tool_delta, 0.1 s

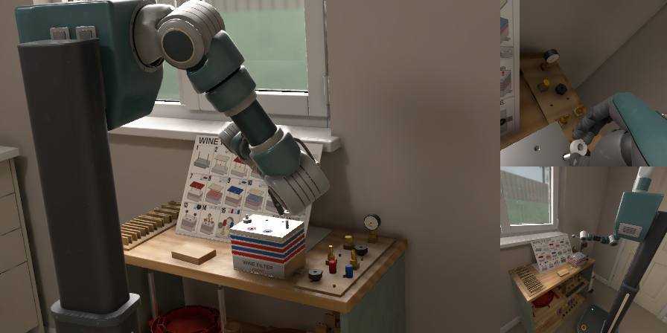R 54 540 1495, 2 100 0, 100 -2 -3, 15, tips 14 30 125, 24 58 126, 7 61 125, -10 42 57, -22 42 52. Base. Camera 701, -2 27 96, 100 7 0

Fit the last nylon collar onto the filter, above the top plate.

R499498506500500500485t501508498i499496499m500496499r500500500l501500500 B500500500
